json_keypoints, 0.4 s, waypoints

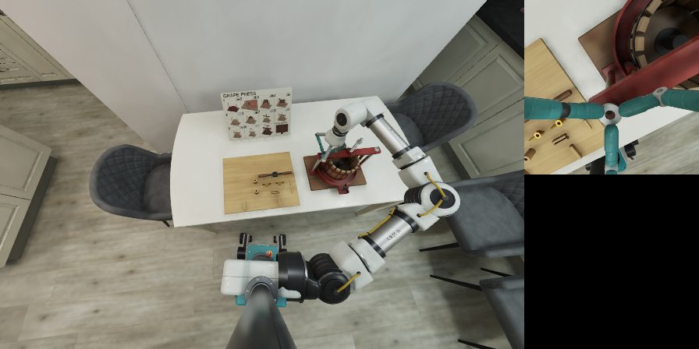R 573 -292 991, 0 1 -100, -79 -61 -1, 17, tips 0 -15 166, 14 7 167, -13 7 167. Base. Camera 127 -7 1772, 39 2 -92, 4 -100 -1
{"arm": {"points": [572.5, -293.6, 1111.4, 587.6, -281.0, 991.6, 558.1, -303.8, 991.2], "thumb": [0.0, -15.0, 166.4], "index": [14.0, 6.7, 166.9], "middle": [-12.7, 7.1, 167.4]}, "base": [0.0, 0.0, 0.000]}

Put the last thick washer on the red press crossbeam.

{"arm": {"points": [572.2, -293.1, 1103.9, 581.6, -285.1, 984.0, 563.8, -298.8, 983.9], "thumb": [0.0, -12.9, 165.7], "index": [12.4, 5.3, 165.9], "middle": [-10.5, 5.6, 166.2]}, "base": [0.4, -0.5, 0.000]}
